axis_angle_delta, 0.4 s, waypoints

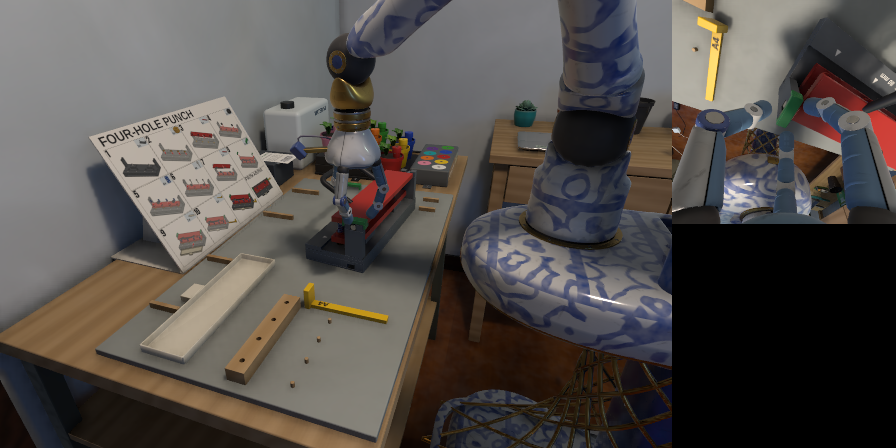R 418 105 140, -1 0 -100, -12 -99 1, 40, tips 0 -23 147, 25 18 150, -24 18 150. Base. Camera 209 743 453, 32 -83 -45, -94 -34 -3

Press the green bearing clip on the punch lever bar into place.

position: -0.1 -1.1 -0.5; rotation: 0.20 -0.07 0.98 0.4; gripper: 3.2; thumb: 0.0 0.0 0.0; index: -0.4 -0.5 -0.2; middle: 0.3 -0.5 -0.3
base: 0.0 0.0 0.0
